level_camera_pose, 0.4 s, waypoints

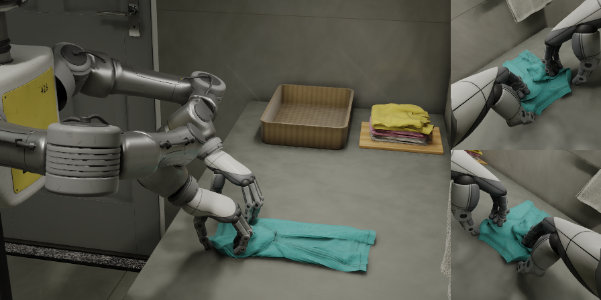R -6 707 1206, 7 98 17, 100 -7 -3, 42, tips 14 22 134, 25 80 135, 7 80 135, -12 81 131. L 18 707 1316, 1 98 -19, -92 8 38, 41, tips 14 -22 134, 25 -80 135, 7 -79 135, -12 -80 131. Base. Camera 726, 0 38 92, 100 0 0
R499677552507598517600493497042t500500500i500500500m500500500r500500500 L504677579501598481408508538041t500500500i500500500m500500500r500500500 B500500500

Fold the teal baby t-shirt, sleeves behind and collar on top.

R499677551507598517600493497031t501506500i500495500m500495500r500494500 L505677579500598481408508538030t501494500i500507500m500506500r500505501
